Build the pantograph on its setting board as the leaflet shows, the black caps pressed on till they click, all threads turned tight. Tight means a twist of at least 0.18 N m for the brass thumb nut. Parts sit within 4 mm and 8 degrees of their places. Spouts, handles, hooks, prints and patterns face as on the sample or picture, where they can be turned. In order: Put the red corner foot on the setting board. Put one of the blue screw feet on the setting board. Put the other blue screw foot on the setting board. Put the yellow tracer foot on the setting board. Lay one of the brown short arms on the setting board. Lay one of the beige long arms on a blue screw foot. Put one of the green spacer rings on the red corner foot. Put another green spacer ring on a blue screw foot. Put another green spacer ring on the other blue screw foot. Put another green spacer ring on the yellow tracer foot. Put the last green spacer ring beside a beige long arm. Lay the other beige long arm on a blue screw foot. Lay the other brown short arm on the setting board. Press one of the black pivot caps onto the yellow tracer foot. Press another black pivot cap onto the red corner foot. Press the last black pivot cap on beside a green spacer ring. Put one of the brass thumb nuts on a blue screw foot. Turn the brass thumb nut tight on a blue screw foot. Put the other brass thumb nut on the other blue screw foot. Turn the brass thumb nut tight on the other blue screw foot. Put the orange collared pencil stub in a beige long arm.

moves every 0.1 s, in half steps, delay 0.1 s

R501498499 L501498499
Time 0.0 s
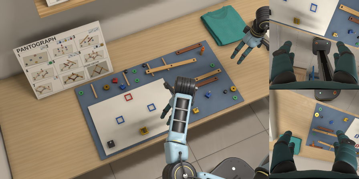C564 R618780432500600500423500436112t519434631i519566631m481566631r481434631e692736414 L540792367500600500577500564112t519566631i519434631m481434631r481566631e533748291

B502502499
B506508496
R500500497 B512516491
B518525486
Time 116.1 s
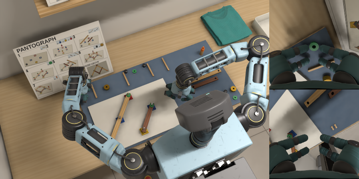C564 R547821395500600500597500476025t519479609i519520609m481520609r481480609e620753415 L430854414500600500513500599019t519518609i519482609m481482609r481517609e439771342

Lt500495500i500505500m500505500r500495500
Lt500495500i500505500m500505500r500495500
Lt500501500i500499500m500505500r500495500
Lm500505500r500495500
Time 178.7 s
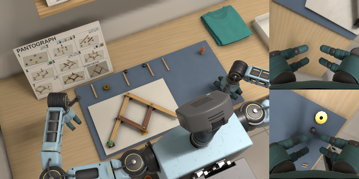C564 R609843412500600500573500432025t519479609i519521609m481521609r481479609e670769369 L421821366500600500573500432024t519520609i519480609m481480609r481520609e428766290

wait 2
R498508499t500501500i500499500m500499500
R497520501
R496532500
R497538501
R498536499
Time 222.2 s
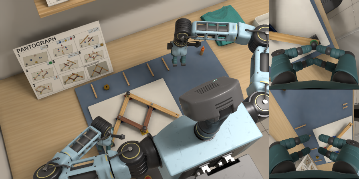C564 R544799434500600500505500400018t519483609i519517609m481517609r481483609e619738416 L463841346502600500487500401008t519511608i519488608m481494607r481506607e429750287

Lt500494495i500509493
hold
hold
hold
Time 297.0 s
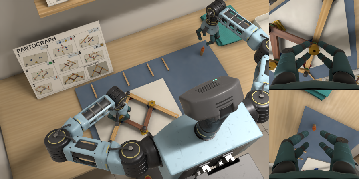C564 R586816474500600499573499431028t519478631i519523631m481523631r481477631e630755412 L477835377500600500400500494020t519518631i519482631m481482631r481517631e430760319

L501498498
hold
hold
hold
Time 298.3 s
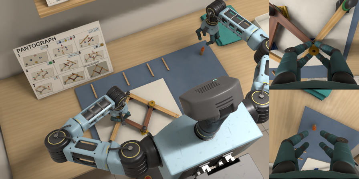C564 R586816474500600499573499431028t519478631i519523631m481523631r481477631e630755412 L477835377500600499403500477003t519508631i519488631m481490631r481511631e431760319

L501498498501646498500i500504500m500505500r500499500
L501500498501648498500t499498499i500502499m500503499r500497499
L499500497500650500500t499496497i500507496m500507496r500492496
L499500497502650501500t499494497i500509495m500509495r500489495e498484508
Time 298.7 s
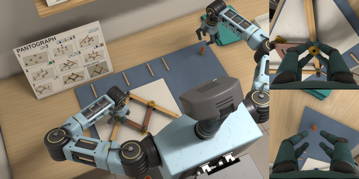C564 R586816474500600499573499431028t519478631i519523631m481523631r481477631e630755412 L477835377501600500415501552000t519506631i519490631m481493632r481510632e430758320

L501500498502650501500i500509496
L501498498500650500500
L501498498500648500500
L499498497500648500500
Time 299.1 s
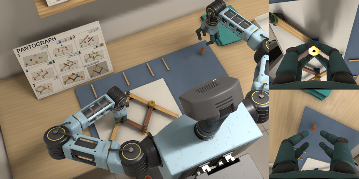C564 R586816474500600499573499431028t519478631i519523631m481523631r481477631e630755412 L477835377501600500480500598000t519505630i519491630m481494630r481508631e430756321

L500498496500648500500e499486506
L502498496501650498500
L501498498501650498500
L501498498501650498500
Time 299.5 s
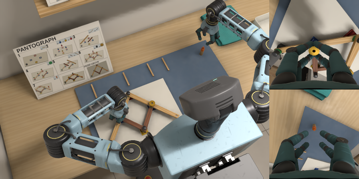C564 R586816474500600499573499431028t519478631i519523631m481523631r481477631e630755412 L477835377500600499557500582000t519505630i519491630m481494630r481508631e430754322

L499498497502650501500e500482509
L501500498502650501500
L501500498500650500500
L501498498500648500500
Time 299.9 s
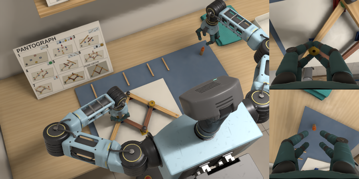C564 R586816474500600499573499431028t519478631i519523631m481523631r481477631e630755412 L477835377500600500599500515000t519505630i519491630m481494630r481508631e430752323

L499498497500648500500
L499498497500648500500
L499498497500650500500
L501498498500650500500e500482509
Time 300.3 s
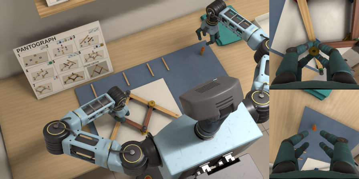C564 R586816474500600499573499431028t519478631i519523631m481523631r481477631e630755412 L477835377500600500579500438000t519505630i519491630m481494630r481507631e430751324

L501498498500650500500
L501500498500650500500
L501500498500650500500
L499498497500642500500
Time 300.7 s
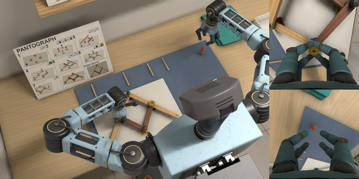C564 R586816474500600499573499431028t519478631i519523631m481523631r481477631e630755412 L477835377500600500509500400000t519505630i519491630m481494630r481507631e430748325

L499498497500604500500
L499498497500560500500
L501498498
hold
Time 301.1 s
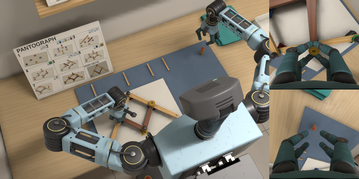C564 R586816474500600499573499431028t519478631i519523631m481523631r481477631e630755412 L477835377500600500449500414000t519505630i519491630m481494630r481507631e430747326

hold
hold
L501498498500496500500
L501498498500492500500t499499499i500505498m500504498r500495498
L501498498500486500500t499507500i500497500m500495500r500504500
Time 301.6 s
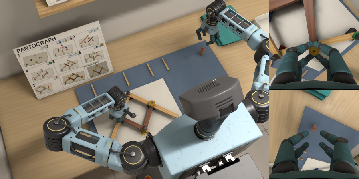C564 R586816474500600499573499431028t519478631i519523631m481523631r481477631e630755412 L477835377500600500446500416000t519505630i519491630m481494630r481507631e430747326

L499498497500474500500t499512501i500492501m500490501r500509501
L499500497500438500500t499512501i500491501m500489501r500510501e500502500
L500500496500400500500t500511501i500491501m500489501r500510500
L502500496500372500500t500505500i500496500m500494500r500505500
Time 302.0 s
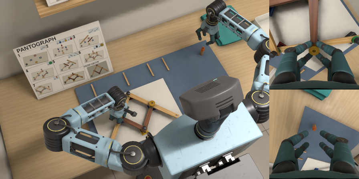C564 R586816474500600499573499431028t519478631i519523631m481523631r481477631e630755412 L477835377500600500458500409013t518515631i519486631m481487631r481514631e430747326

L501500498500360500500t500501500i500499500m500498500r500501500
L501500498500354500500t500498500m500501500e499508497
L499500497500352500500r500499500
L499498497500350500500
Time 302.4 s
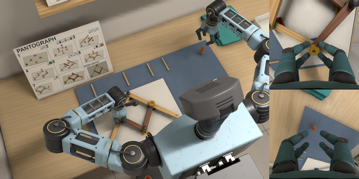C564 R586816474500600499573499431028t519478631i519523631m481523631r481477631e630755412 L477835377500600500529499404021t518519631i519482631m481481631r481518631e430749325

L501498498500350500500
L501498498500352500500
L499500497500352500500
L499500497500352500500e500510496
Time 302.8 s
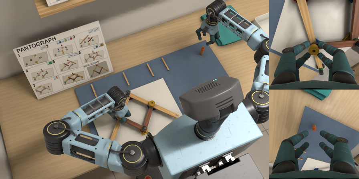C564 R586816474500600499573499431028t519478631i519523631m481523631r481477631e630755412 L477835377501600499584499447019t518517631i519482631m481482631r481518631e430751324

L499500497500350500500
L501500498500350500500
L501500498499350502500
L501498498499352502500
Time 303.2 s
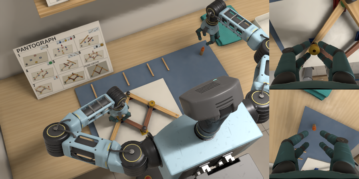C564 R586816474500600499573499431028t519478631i519523631m481523631r481477631e630755412 L477835377501600500594499534019t518517631i519482631m481482631r481518631e430753322

L501498498500352500500e501508498
L501498498500352500500
L501500498500350500500
L499500497500350500500
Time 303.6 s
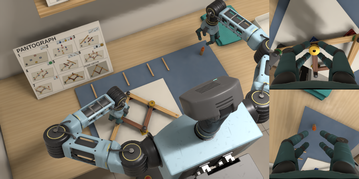C564 R586816474500600499573499431028t519478631i519523631m481523631r481477631e630755412 L477835377501600500540500592019t518517631i519482631m481482631r481518631e430755322

L499500497500350500500
L499500497500352500500e503510499
L501500498500352500500
L501498498500350500500
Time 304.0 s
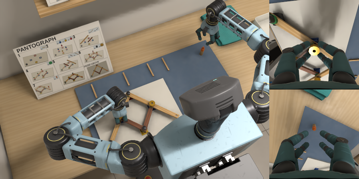C564 R586816474500600499573499431028t519478631i519523631m481523631r481477631e630755412 L477835377501600500460500592019t518517631i519482631m481482631r481518631e430757320

L501498498500350500500
L501498498498350499500
L499500497498352499500e503510499
L499500497498352499500
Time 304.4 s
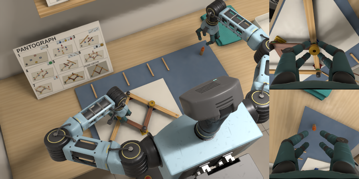C564 R586816474500600499573499431028t519478631i519523631m481523631r481477631e630755412 L478835377501600500406501534019t518517631i519482631m481482631r481518631e430759320

L501500498500358500500
L501500498500396500500
L501498498500440500500
hold
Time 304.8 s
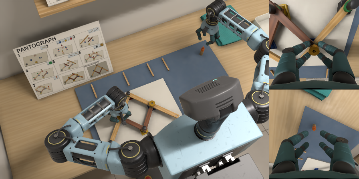C564 R586816474500600499573499431028t519478631i519523631m481523631r481477631e630755412 L477835377501600500408501460019t518517631i519482631m481482631r481518631e431760319

hold
hold
hold
L499500497500504500500t500494500i500505500m500506500r500494500
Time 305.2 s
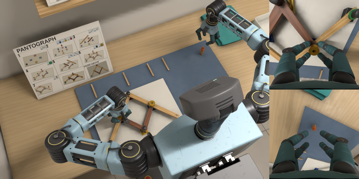C564 R586816474500600499573499431028t519478631i519523631m481523631r481477631e630755412 L477835377501600499413501450019t518517631i519482631m481482631r481518631e431761319

L499498497500508500500
L498498499500514500500t500494500i500505500
L500498500502526501500t500494500i500505500m500506500r500494500
L501500498502560501500t500494500i500505500m500506500r500494500
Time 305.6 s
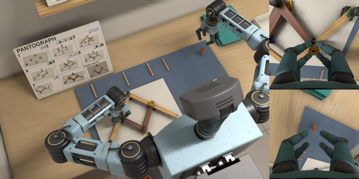C564 R586816474500600499573499431028t519478631i519523631m481523631r481477631e630755412 L477835377501600499411501455009t518511631i519487631m481487631r481513631e431761319

L501500498502598501500t500494500i500505500m500506500r500494500
L501500498500628500500i500506500m500506500r500494500e499486511
L501500498500642500500t500497499i500506499r500495499
L501500498500648500500t500496498i500504498m500505498r500495498
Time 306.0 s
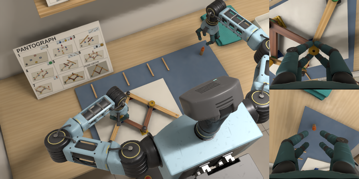C564 R586816474500600499573499431028t519478631i519523631m481523631r481477631e630755412 L477835377501600500400501504000t519507632i519490632m481492632r481508632e430760319

L499500497500648500500t500493497i500509496m500509495r500490495
L500500496500648500500t499492496i500510495m500511494r500488494
L499500497500648500500e498486508
L501498498502650501500
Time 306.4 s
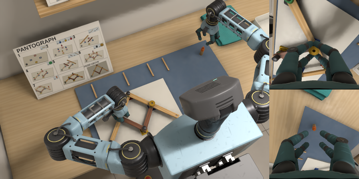C564 R586816474500600499573499431028t519478631i519523631m481523631r481477631e630755412 L477835377501600499434501575000t519505631i519491631m481494631r481507632e430758320

L501498498502650501500
L499498497500650500500
L499498497500650500500
L499498497500650500500e500484509
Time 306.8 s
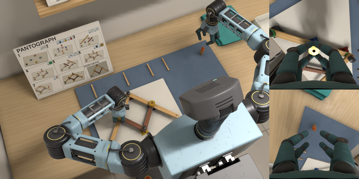C564 R586816474500600499573499431028t519478631i519523631m481523631r481477631e630755412 L477835377500600499510500600000t519505631i519491631m481494631r481507631e430756321

L501500498501648498500
L501500498501648498500
L501498498500648500500
L499498497502650501500
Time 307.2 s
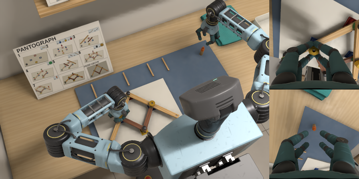C564 R586816474500600499573499431028t519478631i519523631m481523631r481477631e630755412 L477835377501600499579500562000t519505631i519492631m481494631r481507631e430754322

L499498497502650501500e500482509
L501498498501650498500
L501498498500650500500
L499500497500648500500
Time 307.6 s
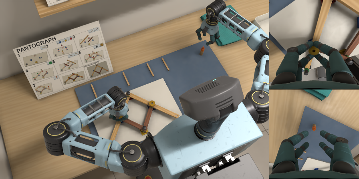C564 R586816474500600499573499431028t519478631i519523631m481523631r481477631e630755412 L477835377500600500599499485000t519505631i519491631m481494631r481507631e430752323

L499500497500648500500
L499500497500648500500
L501498498500650500500
L501498498500650500500e502486510
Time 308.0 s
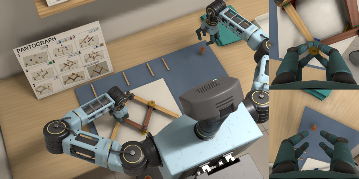C564 R586816474500600499573499431028t519478631i519523631m481523631r481477631e630755412 L477835377500600500557500418000t519505631i519491631m481494631r481507631e430750324

L501498498500650500500
L501498498500650500500
L501500498500642500500
L501500498500604500500
